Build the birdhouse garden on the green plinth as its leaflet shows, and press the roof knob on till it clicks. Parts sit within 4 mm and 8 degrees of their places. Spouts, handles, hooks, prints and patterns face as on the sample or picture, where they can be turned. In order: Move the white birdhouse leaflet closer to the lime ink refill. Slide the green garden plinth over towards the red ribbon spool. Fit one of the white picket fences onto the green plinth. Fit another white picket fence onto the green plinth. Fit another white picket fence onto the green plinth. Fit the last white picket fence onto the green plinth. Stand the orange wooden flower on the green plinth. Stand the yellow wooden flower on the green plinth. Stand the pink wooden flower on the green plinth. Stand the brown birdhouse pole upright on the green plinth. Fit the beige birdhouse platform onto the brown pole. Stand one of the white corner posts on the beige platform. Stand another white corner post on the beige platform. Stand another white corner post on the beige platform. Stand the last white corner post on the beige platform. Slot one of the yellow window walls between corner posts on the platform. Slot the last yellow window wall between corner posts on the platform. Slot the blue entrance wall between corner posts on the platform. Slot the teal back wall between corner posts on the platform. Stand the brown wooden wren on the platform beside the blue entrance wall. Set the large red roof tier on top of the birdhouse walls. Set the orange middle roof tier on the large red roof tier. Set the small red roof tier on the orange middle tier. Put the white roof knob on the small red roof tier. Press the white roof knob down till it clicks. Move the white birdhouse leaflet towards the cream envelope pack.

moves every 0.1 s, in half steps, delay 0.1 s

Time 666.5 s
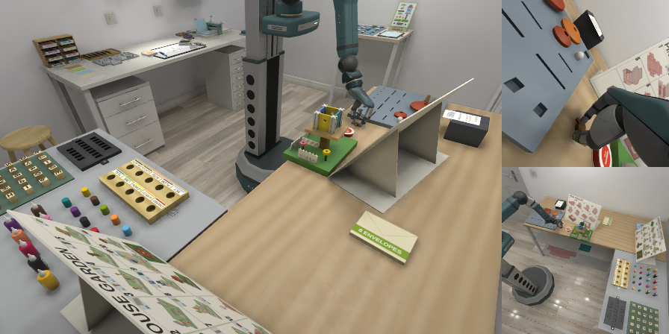C538 R608635494477594475574500432007t515531624i515562625m506544569e581505559

R501504504479472517500
R501504506477474517500
R501506506477476515500
R501506506475476516500
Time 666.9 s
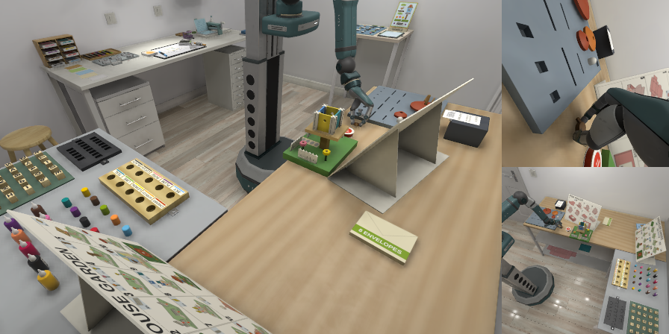C538 R608635494473586456585499447007t515531624i515562625m506544569e582506559

R501506506472478514500
R501506506472478514500
R501506504470480515500t502505499i500496499
R501506504470482513500
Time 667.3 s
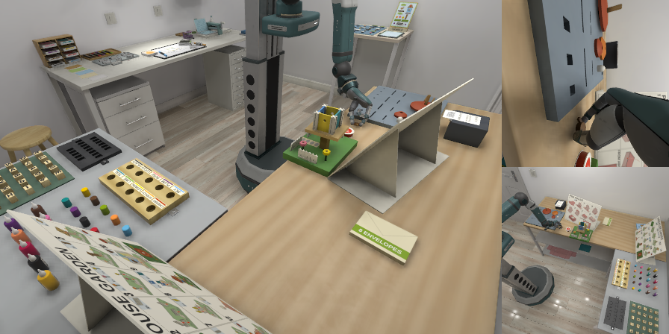C538 R608635495474572436592499462007t514531624i515562625m506544569e584510559

R501504504470484511500
R501504504472486510500
R500504502479490509500
R500502502485494505500
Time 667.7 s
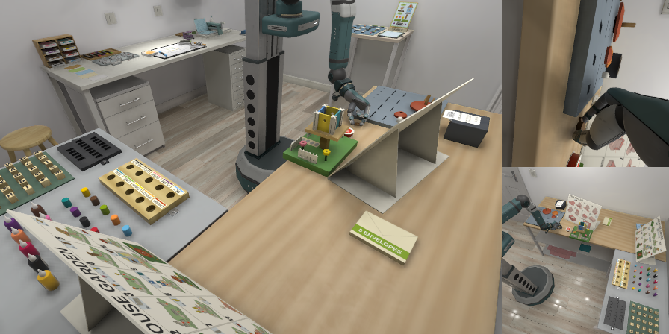C538 R608636495476557421596500471008t515531625i515562625m506544569e585516558

hold
R500500500
hold
hold
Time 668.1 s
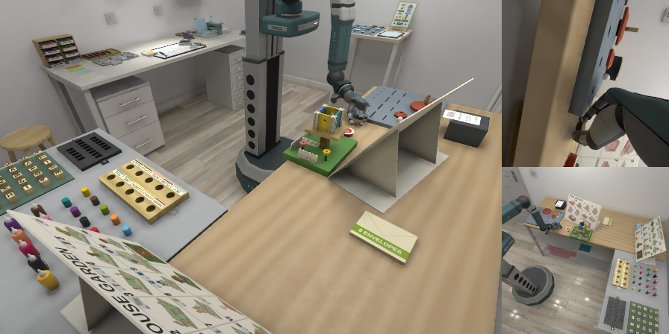C538 R608635495476554419596500472008t516531625i515562625m506544569e585517558

Rt500503500i500498500
Rt499500500i500499500
Rt500498500i500502500
Rt500496500i500504500
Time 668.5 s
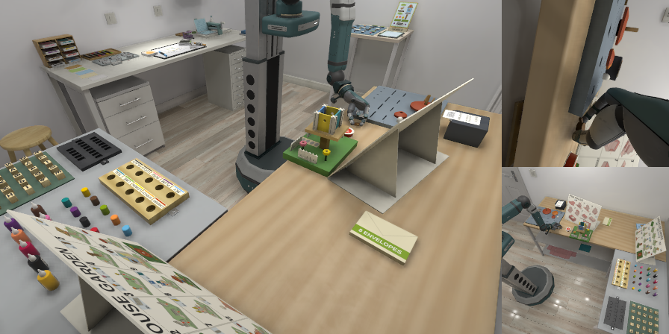C538 R608636495476554419596500472009t515530625i515563626m506544569e585517558

Rt500491500i500509500m500500501
Rt500493500m500500502
Ri500505500
Rm500500502
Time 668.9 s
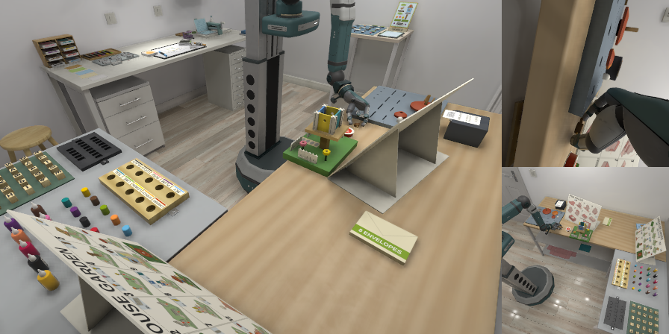C538 R608636495476554419596500472021t515522625i515572626m506544571e585517558

Rm500500502
Rm500500502
Rm500500502
Rm500500502
Rm500500502
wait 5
Rt500506500i500494500
hold
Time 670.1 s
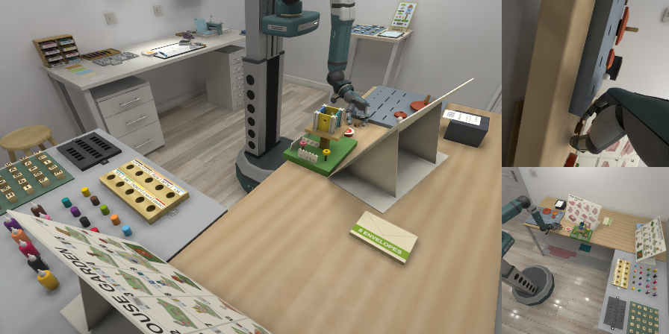C538 R608636495476554419596500472020t515523625i515571626m506544574e585517558

Rt500506500i500493500
Rt500506500i500493500
Rt500505500i500493500
Rt500505500i501493500
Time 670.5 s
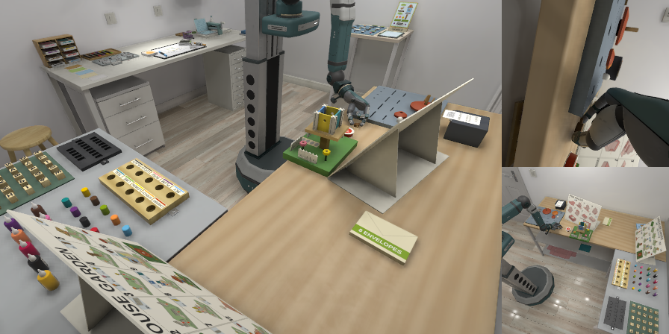C538 R608636495476554419596500472008t515530625i515563626m506544574e585517558

Ri500497499
Rt500505498i501494498m500500499
Rt501507498i501493498m500500497
Rt500508498i501492498
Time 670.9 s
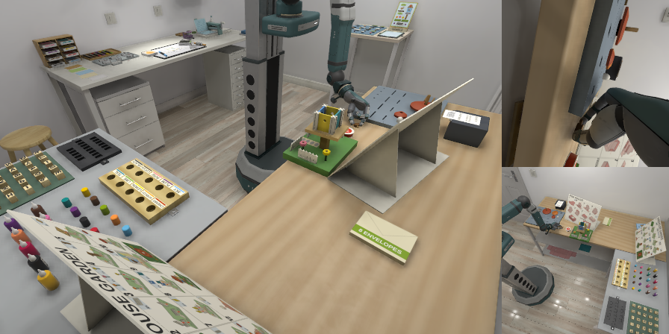C538 R608636495476554419596500472006t515531625i516561626m506544573e585517558

Ri501493498m500500497
Rm500500497
Rt501507498m500500497
hold
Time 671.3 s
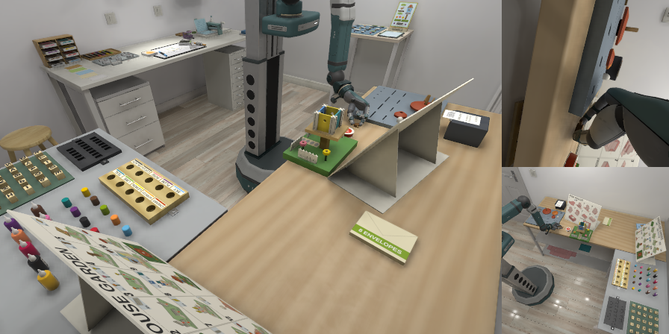C538 R608636495476554419596500472006t515531625i516560626m506544570e585517558

Rm500500497
hold
hold
hold
R500494500
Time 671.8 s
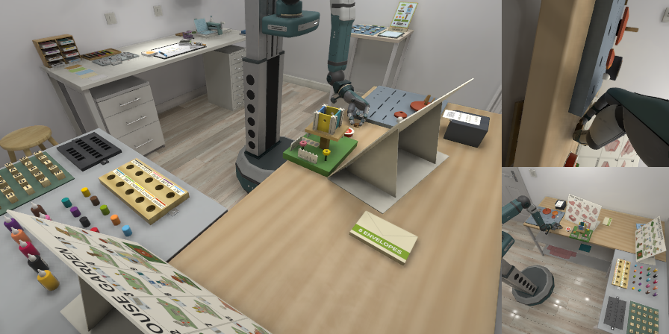C538 R608636495476554419596500472006t515531625i516560626m507544567e585517558

R500488500
R500480500
R500476500
R500476500
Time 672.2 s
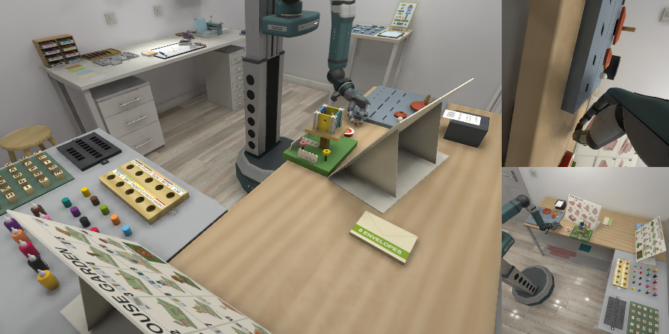C538 R608632495476554419596500472006t515531625i516560626m507544567e585514559

R500480500
R500486500
R500492500
hold
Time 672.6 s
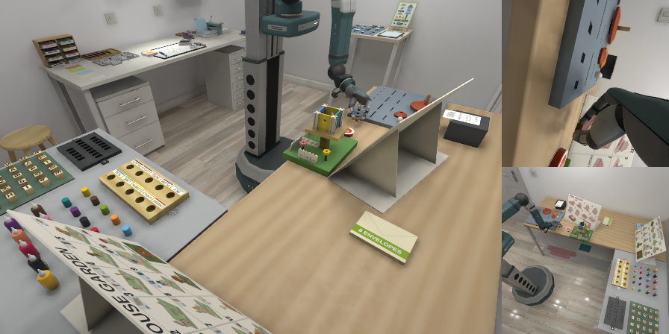C538 R608629495477554419596500472006t515531625i516560626m507544567e585511559

hold
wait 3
R497480497502502498500
R495462495505506493500
R488458492511512485500
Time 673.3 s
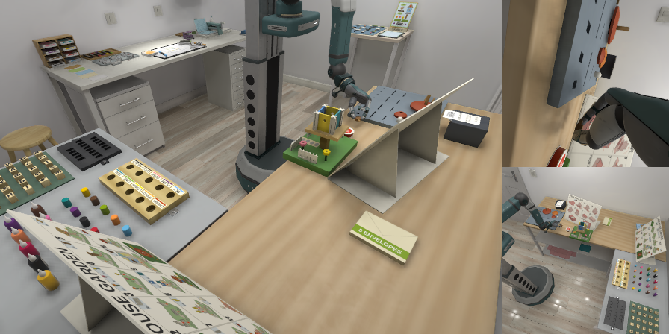C538 R608626494476555420596499471006t515531625i516560626m507544567e584507560

R483466487516518480500
R480474484520522477500
R478478482519522475500
R480480484519522475500
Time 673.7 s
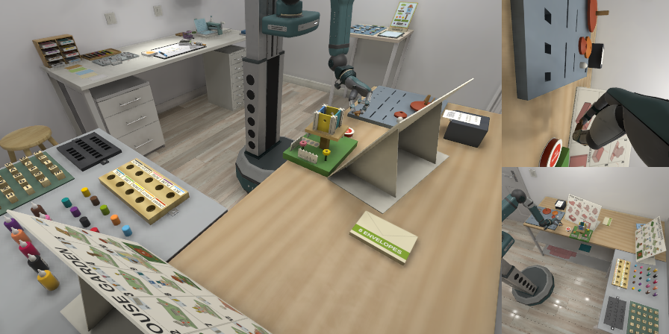C538 R605620492476567430590489458006t515531625i516560626m507544567e580499561

R480480484519524475500
R480480484519524475500
R480482484517524476500t502507498
R480480484517524476500
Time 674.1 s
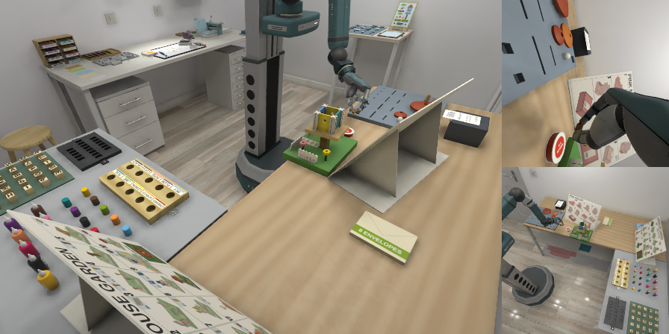C538 R601616490478580445579481441006t515531625i516560626m507544567e576494562

R480482484517524476500
R480482484517524476500
R480482484515526476500
R480480484515526476500
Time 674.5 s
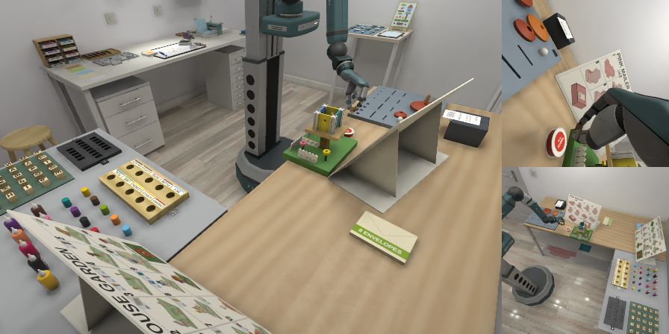C538 R597613487485590459562476426006t516531625i516560626m507544567e572490563

R480482484515526476500
R480482484515526476500
R480482484515526476500
R478482482513526477500
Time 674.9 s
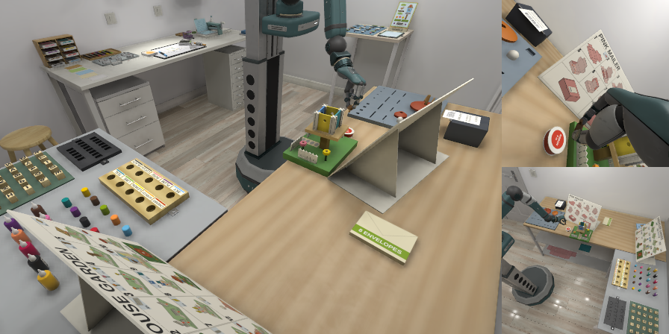C538 R593609484495596471542476413006t516531625i516560626m507544567e569487563

R478484482513528477500
R480484482513528477500
R480482482514528479500
R478482482514528479500
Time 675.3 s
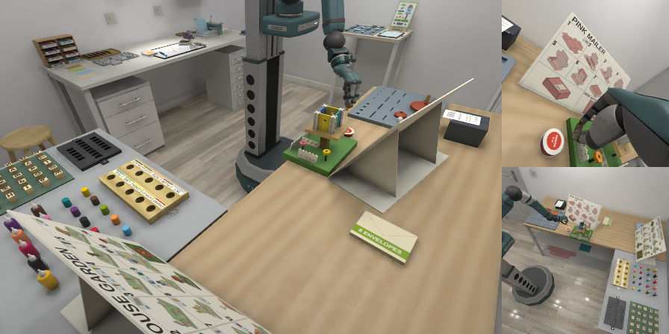C538 R590606480507598481520480404006t516531625i516560626m507544567e565485564

R478484484514528479500
R478484484512528479500
R478484482512530479500
R476484483512530479500
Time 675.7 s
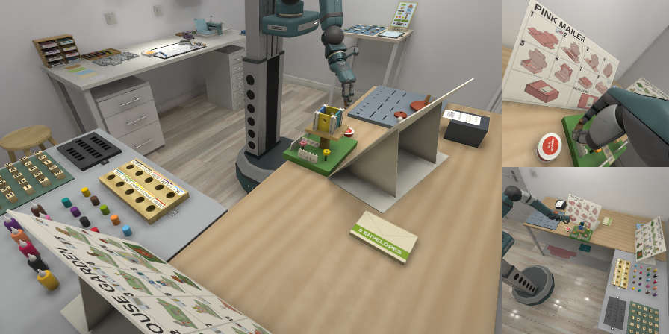C538 R586602477519597488497489401006t516531625i516560626m507544567e562484564

R476484483510530479500
R476484483510530479500
R476484483510530479500
R475484481512532479500
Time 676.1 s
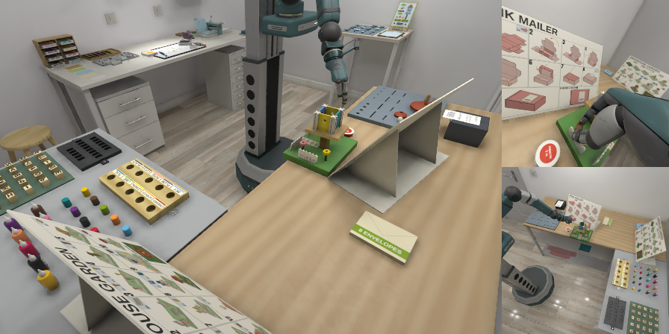C538 R582599474532594490474499403006t516531625i516560626m507544567e560483564

R476486483510530481500
R483490489506518489500
hold
hold
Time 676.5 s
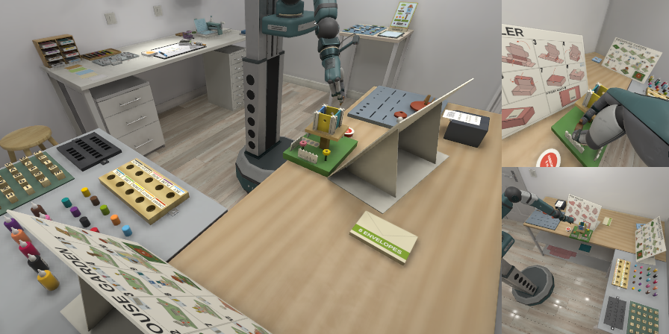C538 R578596471541591490459508409006t516531625i516560626m507544567e558483564

hold
R489494494505512493500
R479488486509526484500
R474484483510532479500
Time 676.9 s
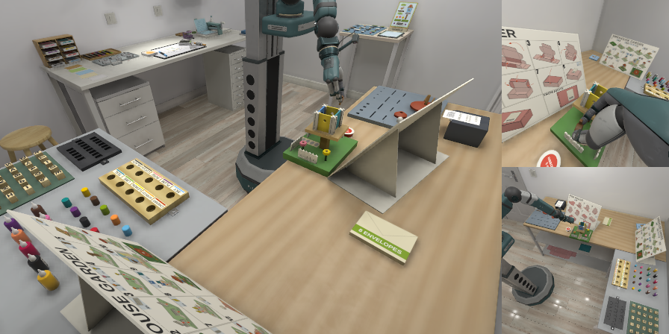C538 R576595469545588489451514414006t516531625i516560626m507544567e557483564

R474486483510532479500
R474484483510532481500
R472484484510532481500
R470484482508532482500t500507498
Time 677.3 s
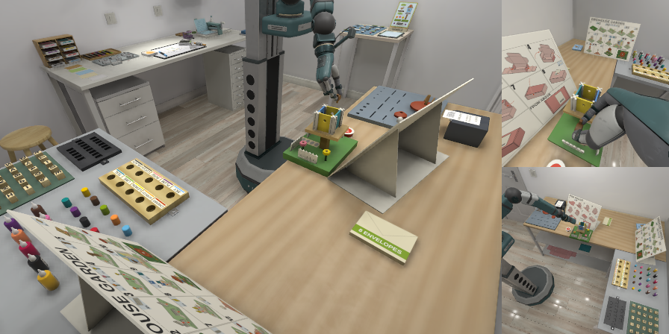C538 R571591466554582483435528429006t516531625i516560626m507544567e554483563

R470484484508532482500
R470484484508534482500
R468486484509534484500
R468488484509534484500
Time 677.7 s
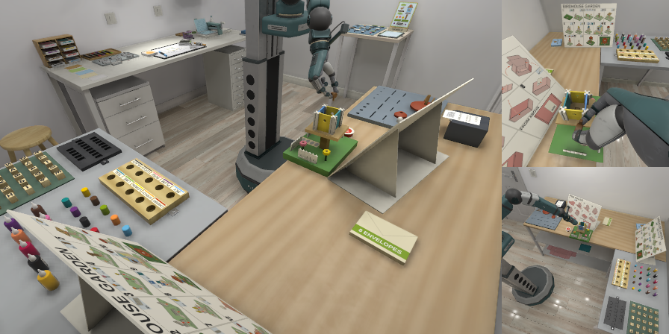C538 R565588462559576474425541449006t516531624i516560626m507544567e552484563

R468490484509534484500
R468492484507534484500
R468496484507534484500
R468500484507534486500
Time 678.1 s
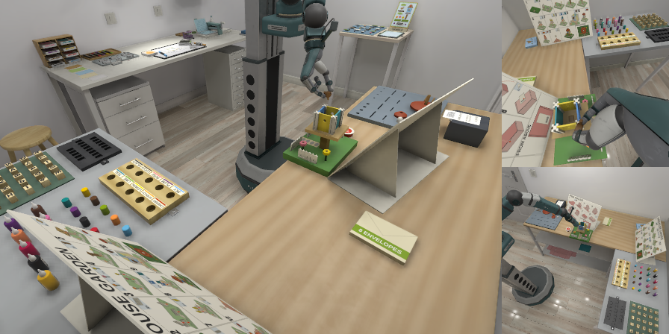C538 R558586458560571463420553471006t516531624i516560626m507544567e549485562

R466502485507534486500
R466506485507534486500
R468514486507532486500
R475532489506524491500
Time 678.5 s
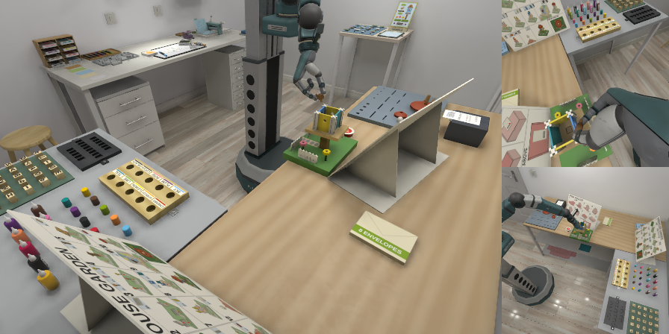C538 R552587454557567452422562494006t516531624i516560626m507544567e547489560

R484548493503516495500
R491558498502508498500
R498558498
R498548500
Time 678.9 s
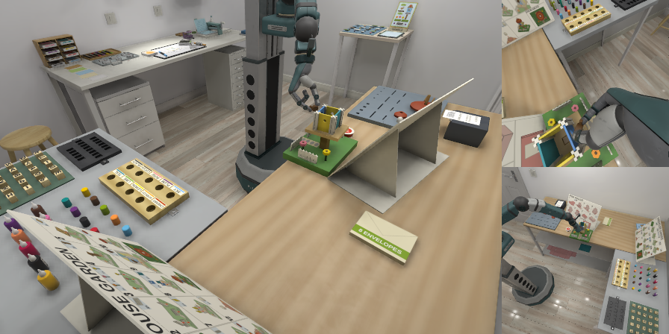C538 R549599453556566450424565501006t516531624i516560626m507544567e546497556

R500534500
R500520500
R500512500
hold
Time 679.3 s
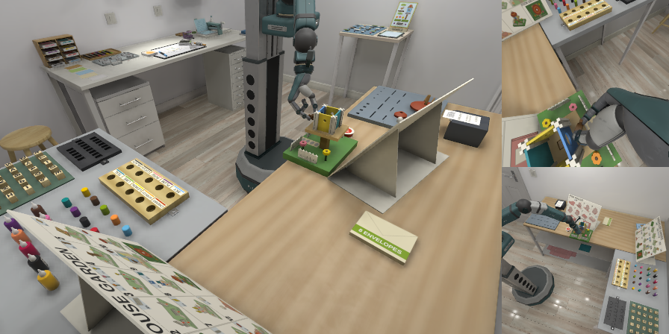C538 R550604453556566450424565501006t516531624i516560626m507544567e546500554

hold
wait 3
R499502504498500500500
R497506507
R497506505498500500500
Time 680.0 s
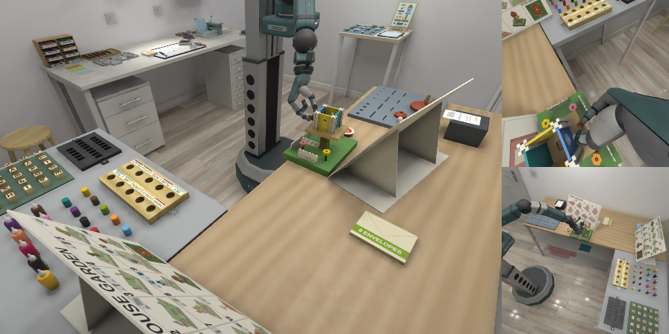C538 R549604454556566449424565500006t516531624i516560626m507544567e546500555

R498506502
R500504500
R500504500
hold
